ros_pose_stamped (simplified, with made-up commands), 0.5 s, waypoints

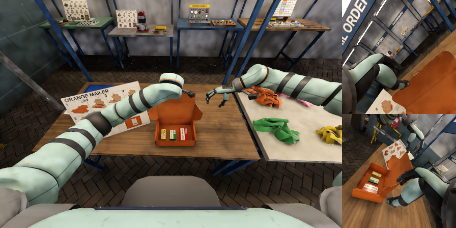R 475 -218 1080, -12 19 -97, 35 93 14, 49, tips 13 8 104, 18 70 105, 3 70 105. L 529 -13 1136, 37 1 -93, -93 1 -37, 31, tips 13 -17 105, 18 -61 105, 4 -61 105. Base. Head 0 50. Camera 82 -2 1496, 62 0 -79, 0 -100 0
right_pose: {position: {x: 0.4750, y: -0.2179, z: 1.0800}, orientation: {x: -0.170, y: -0.979, z: -0.084, w: 0.076}}
right_gripper: {position: 0.0493}
right_thumb: {thumb_x: 0.0128, thumb_y: 0.0085, thumb_z: 0.1044}
right_index: {index_x: 0.0180, index_y: 0.0704, index_z: 0.1050}
right_middle: {middle_x: 0.0034, middle_y: 0.0703, middle_z: 0.1050}
left_pose: {position: {x: 0.5285, y: -0.0129, z: 1.1365}, orientation: {x: -0.693, y: 0.696, z: -0.131, w: 0.136}}
left_gripper: {position: 0.0311}
left_thumb: {thumb_x: 0.0131, thumb_y: -0.0173, thumb_z: 0.1047}
left_index: {index_x: 0.0176, index_y: -0.0609, index_z: 0.1051}
left_middle: {middle_x: 0.0039, middle_y: -0.0611, middle_z: 0.1052}
base: {forward: 0.0000, left: 0.0000, turn_left: 0.000}
head: {pan: -0.001, tilt: 0.881}

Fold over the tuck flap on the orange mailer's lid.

right_pose: {position: {x: 0.4742, y: -0.2168, z: 1.0803}, orientation: {x: -0.170, y: -0.979, z: -0.083, w: 0.076}}
right_gripper: {position: 0.0488}
right_thumb: {thumb_x: 0.0132, thumb_y: 0.0084, thumb_z: 0.1044}
right_index: {index_x: 0.0180, index_y: 0.0703, index_z: 0.1048}
right_middle: {middle_x: 0.0034, middle_y: 0.0699, middle_z: 0.1051}
left_pose: {position: {x: 0.5269, y: -0.0146, z: 1.0995}, orientation: {x: -0.676, y: 0.673, z: -0.209, w: 0.217}}
left_gripper: {position: 0.0302}
left_thumb: {thumb_x: 0.0137, thumb_y: -0.0180, thumb_z: 0.1047}
left_middle: {middle_x: 0.0039, middle_y: -0.0612, middle_z: 0.1051}
base: {forward: 0.0001, left: -0.0002, turn_left: 0.000}
